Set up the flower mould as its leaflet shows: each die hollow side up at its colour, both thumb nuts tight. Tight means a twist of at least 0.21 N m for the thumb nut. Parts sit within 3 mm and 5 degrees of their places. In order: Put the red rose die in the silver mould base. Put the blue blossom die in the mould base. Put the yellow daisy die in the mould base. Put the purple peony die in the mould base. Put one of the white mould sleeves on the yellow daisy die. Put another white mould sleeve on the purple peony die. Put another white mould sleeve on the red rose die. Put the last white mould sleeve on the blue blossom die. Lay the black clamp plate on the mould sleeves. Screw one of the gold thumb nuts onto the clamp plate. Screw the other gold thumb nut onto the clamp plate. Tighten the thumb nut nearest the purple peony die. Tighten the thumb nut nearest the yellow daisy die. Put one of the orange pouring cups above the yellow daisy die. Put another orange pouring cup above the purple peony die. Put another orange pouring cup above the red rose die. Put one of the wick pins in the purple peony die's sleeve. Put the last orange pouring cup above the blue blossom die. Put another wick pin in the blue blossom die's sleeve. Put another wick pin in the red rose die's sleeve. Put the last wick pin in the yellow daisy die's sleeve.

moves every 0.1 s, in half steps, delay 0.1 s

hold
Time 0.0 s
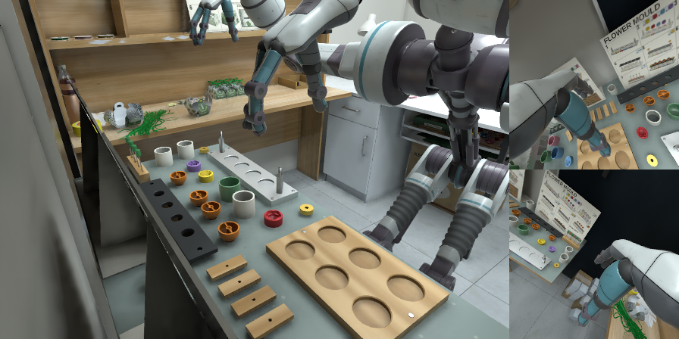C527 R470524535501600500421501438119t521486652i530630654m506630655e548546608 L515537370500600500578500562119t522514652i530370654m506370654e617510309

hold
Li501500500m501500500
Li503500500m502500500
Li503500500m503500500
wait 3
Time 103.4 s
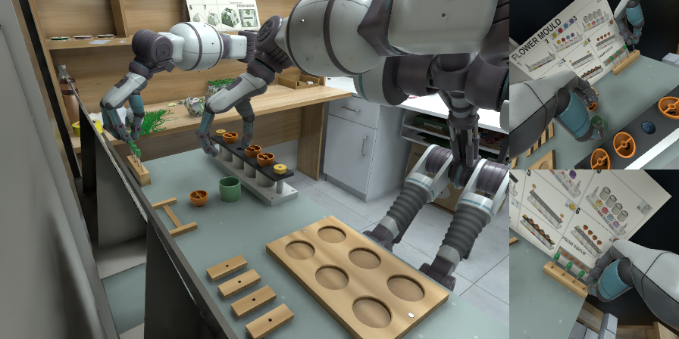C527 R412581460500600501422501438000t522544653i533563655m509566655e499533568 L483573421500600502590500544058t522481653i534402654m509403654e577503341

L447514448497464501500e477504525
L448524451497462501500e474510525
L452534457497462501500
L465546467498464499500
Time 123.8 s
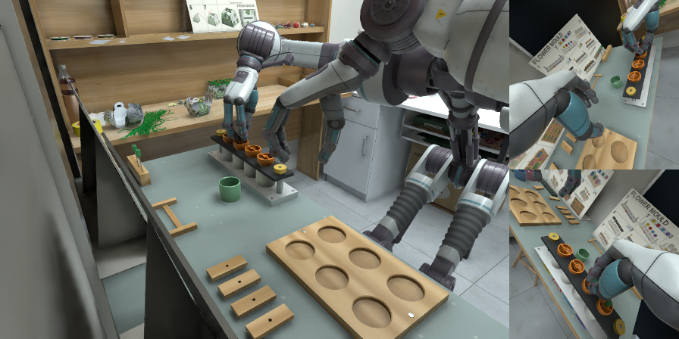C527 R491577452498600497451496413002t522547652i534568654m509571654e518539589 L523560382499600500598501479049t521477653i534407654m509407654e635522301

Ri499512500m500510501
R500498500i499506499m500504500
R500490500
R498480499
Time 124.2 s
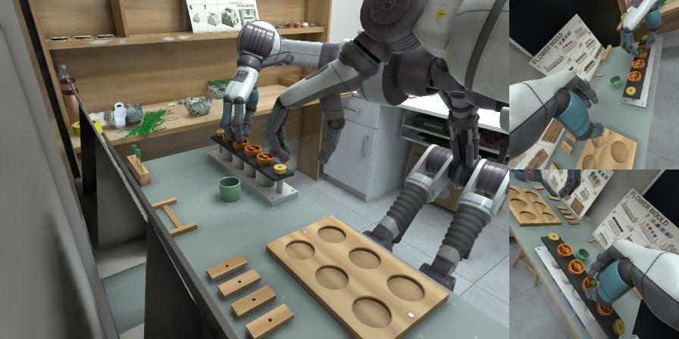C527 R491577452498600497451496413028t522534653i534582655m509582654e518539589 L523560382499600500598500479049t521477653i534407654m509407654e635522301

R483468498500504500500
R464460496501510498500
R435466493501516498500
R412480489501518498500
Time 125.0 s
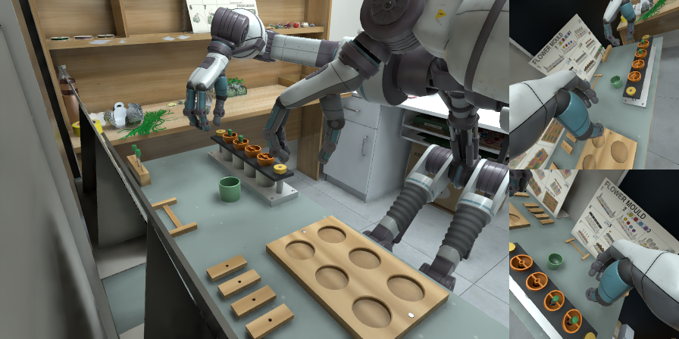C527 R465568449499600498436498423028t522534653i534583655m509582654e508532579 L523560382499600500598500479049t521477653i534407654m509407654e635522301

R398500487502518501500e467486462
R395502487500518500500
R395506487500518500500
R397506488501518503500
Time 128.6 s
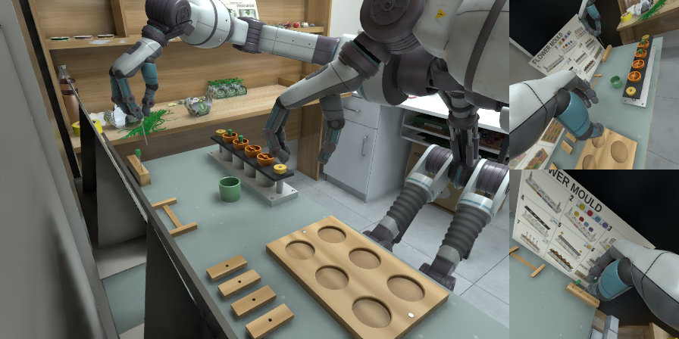C527 R434556443500600501422501437000t522547652i534566655m509569654e498523564 L523560382499600500598501479049t521477653i534407654m509407654e635522301

R610478493501484498500
R612486494502484496500
R613492492502484496500
R612498494502482496500
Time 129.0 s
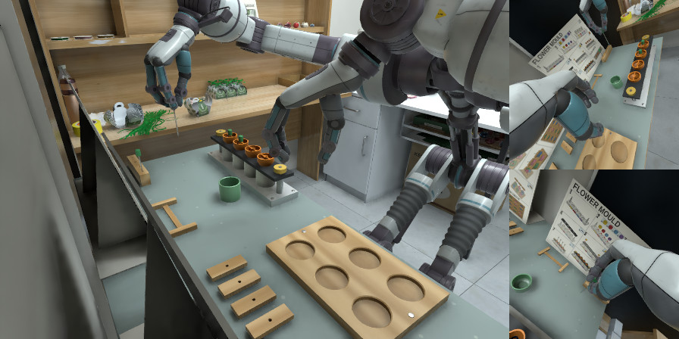C527 R457551441500600501431501428000t522547652i534566655m509569654e501523569 L523560382499600500598500479049t521477653i534407654m509407654e635522301

R613500492502482496500
R613502492502484496500
R613504492502484496500e504502506
R605510493502482496500e503502504
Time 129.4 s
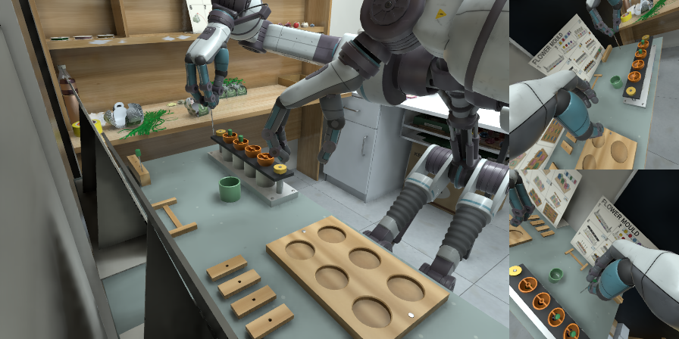C527 R480551440501600502439502420000t522547652i534566655m509569654e503523571 L523560382500600500598500479049t521477653i534407654m509407654e635522301

R594516494502484496500e500504500
R569518495501484498500e501504503
R546522497501486498500
R523516498
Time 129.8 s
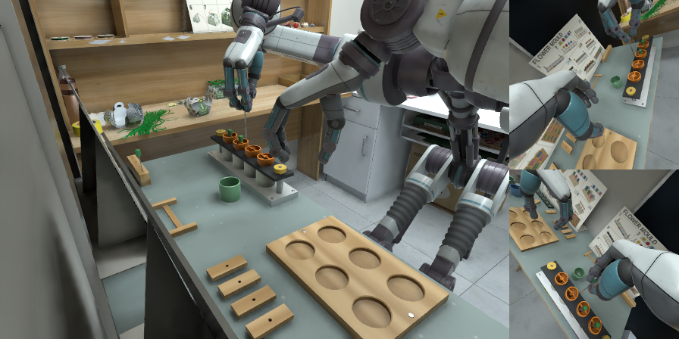C527 R497554438500600503449503414000t522547652i534566655m509569654e503523572 L523560382499600500598501479049t521477653i534407654m509407654e635522301

hold
hold
R500500500
hold
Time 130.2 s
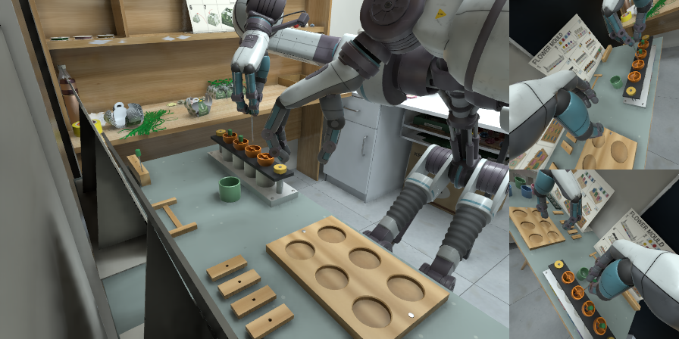C527 R499555438501600504451504413000t522547652i534566655m509569654e503524572 L523560382499600500598500479049t521477653i534407654m509407654e635522301

R501502503496500500500
R503504504490500502500
R504508506488500503500
R502508505488500503500
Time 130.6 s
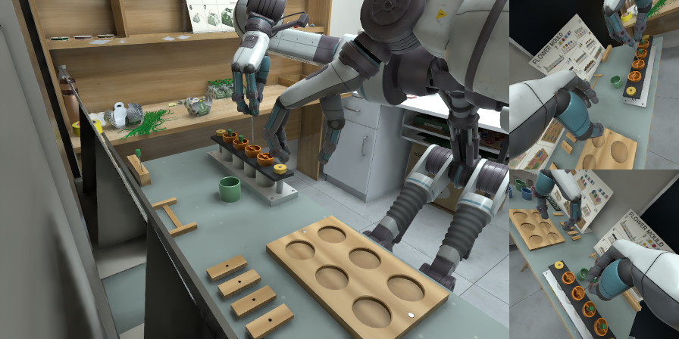C527 R499556438501600499451500413000t522547652i534566655m509569654e505526575 L523560382499600500598501479049t521477653i534407654m509407654e635522301

R501506503
R499506502497500501500
R500506500
R500508500
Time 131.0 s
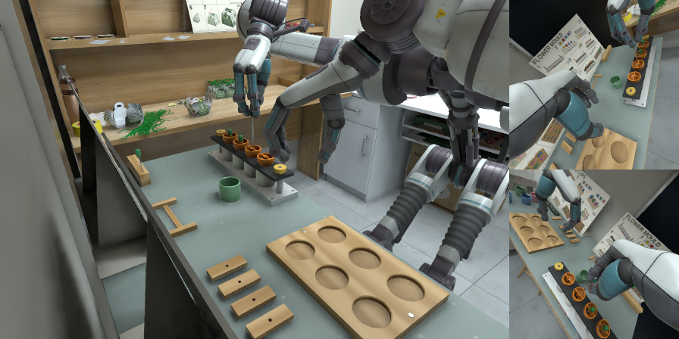C527 R499557439499600495451495413000t522547652i534566655m509569654e507528577 L523560382499600500598501479049t521477653i534407654m509407654e635522301

R500512500
R500516500
R500512500
hold
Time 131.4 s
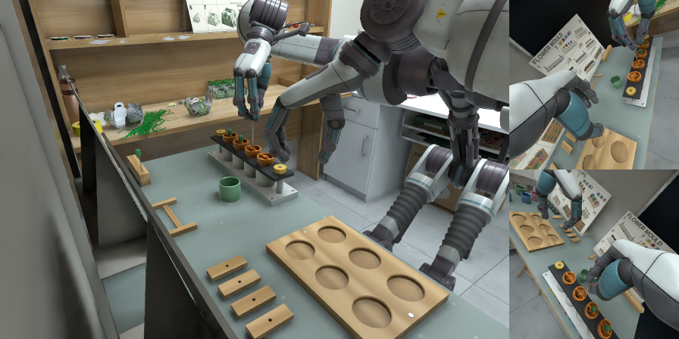C527 R499560439499600495451495413000t522547652i534566655m509569654e507529578 L523560382499600500598501479049t521477653i534407654m509407654e635522301

hold
hold
R500520500
R500540500
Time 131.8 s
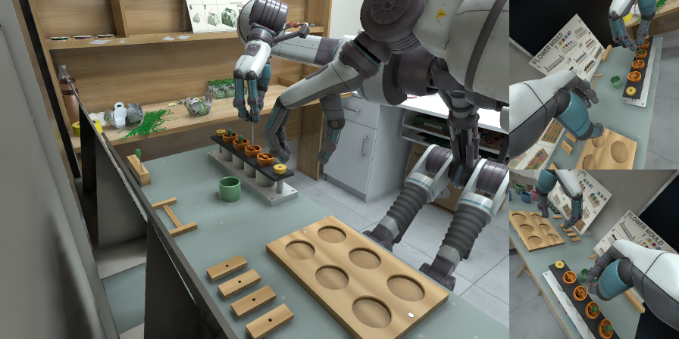C527 R499561439499600495451495413000t522547652i534566655m509569654e507529578 L523560382499600500598501479049t521477653i534407654m509407654e635522301

R500558500
R498564499
R498560499
R500548500
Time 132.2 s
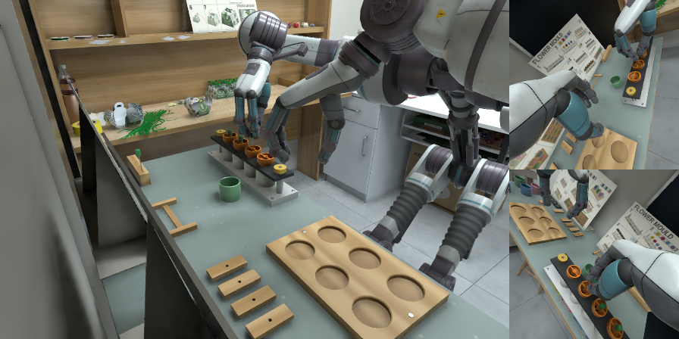C527 R499574439500600495451496413000t521547652i534566655m509569654e508532579 L523560382499600500598501479049t521477653i534407654m509407654e635522301

R500526500
R502510501
hold
hold
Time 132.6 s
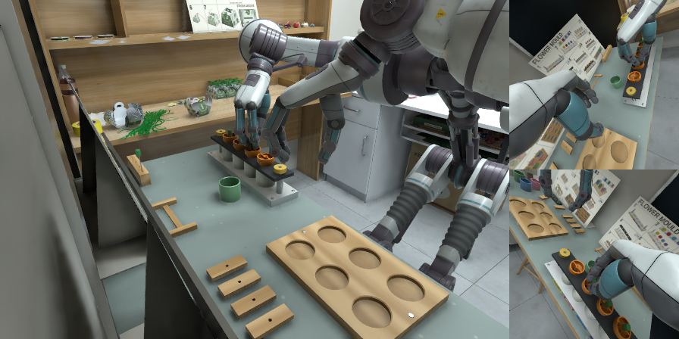C527 R499577439499600495451495413000t521547652i534566655m509569654e509533580 L523560382499600500598501479049t521477653i534407654m509407654e635522301

hold
R498498499t501505499i499497499
R498496499t500502500i500499500m500499500
Rt500499500i500501500m500501500
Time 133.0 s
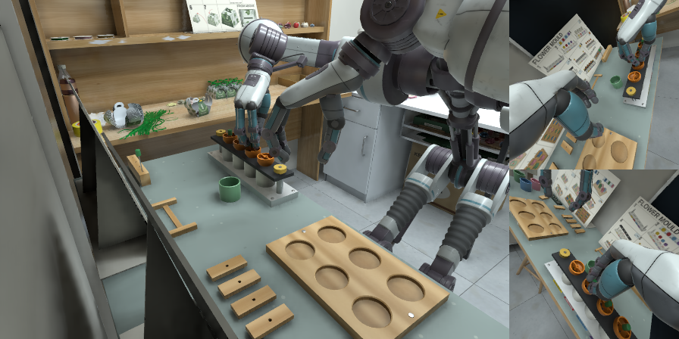C527 R499577439499600495451495413001t521547653i534567655m509569654e509533580 L523560382499600500598500479049t521477653i534407654m509407654e635522301

hold
Ri500501500m500501500
R500498500t500499500i500501500m500501500
R500490500t500497500i500503500m500504500
R497480501500498500500t500493500i500509499m500508500
